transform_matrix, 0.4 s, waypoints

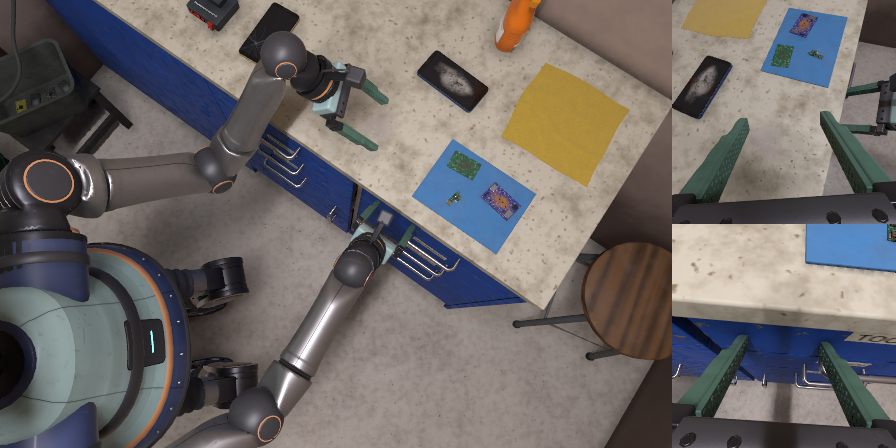R 593 179 53, 49 49 -72, 71 -71 0, 80. L 565 320 248, 62 -24 -75, -37 -93 -2, 80. Camera 439 -12 1061, 3 19 -98, 99 -16 0
right matrix: 0.512 0.707 0.488 0.593 0.508 -0.707 0.492 0.179 0.693 -0.004 -0.721 0.053; gripper: 0.080
left matrix: 0.687 -0.375 0.622 0.565 -0.292 -0.927 -0.236 0.320 0.665 -0.020 -0.746 0.248; gripper: 0.080

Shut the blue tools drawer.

right matrix: 0.501 0.704 0.503 0.599 0.500 -0.710 0.496 0.185 0.706 0.003 -0.708 0.054
left matrix: 0.688 -0.375 0.621 0.567 -0.291 -0.927 -0.237 0.322 0.665 -0.018 -0.747 0.246
